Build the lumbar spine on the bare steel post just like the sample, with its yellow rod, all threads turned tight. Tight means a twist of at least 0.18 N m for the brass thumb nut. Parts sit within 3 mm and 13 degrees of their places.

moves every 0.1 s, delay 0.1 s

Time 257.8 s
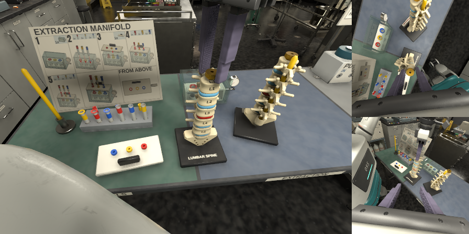C546 R561527268449569551570500571065e620515171 L518546322500600500567500426036e444482309 E530546

L500499500501448500500e501494494
L500500500500448500500e500501502
L500501500500447500500e500501501
L500500501500447500500e501499499
L500499500500448500500e501500500
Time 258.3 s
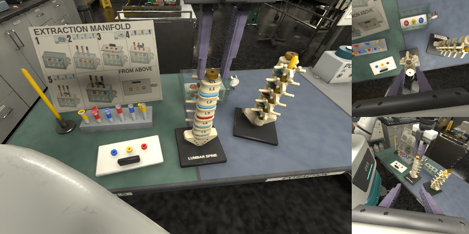C546 R561528268449569551570500571065e620515171 L518546322500600500599500517036e445479306 E530546

L500500500500447500500e500502502
L500500500500447500500
L500500500500459500500
L500500499500481500500
hold
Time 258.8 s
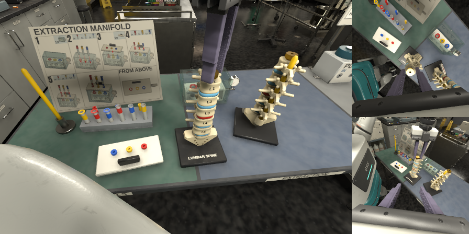C546 R561527268449569551570500571065e620515172 L518546322500600500551500586036e445477304 E530546

L500500500500500500500
hold
hold
L500500500500500500464
hold
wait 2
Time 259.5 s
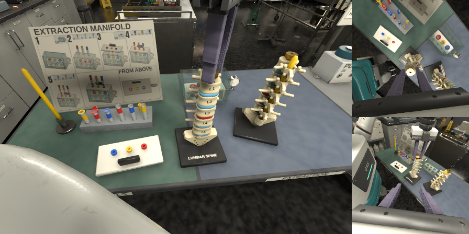C546 R561527268449569551570500571065e620515171 L518546322500600500551500586036e445477303 E530546

hold
hold
L500500500500512500500
L500500500500533500500
L500500500500548500500
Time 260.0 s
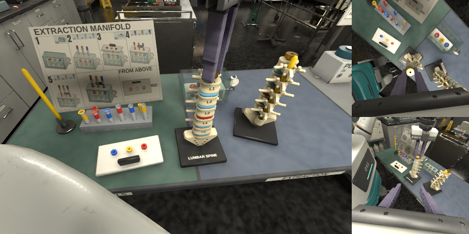C546 R561527268449569551570500571065e620515171 L518546322500600500557500582025e445478304 E530546

L500500500500552500500
L500500500500553500500
L500500500500553500500
L500500500500553500500
L500501500500552500500
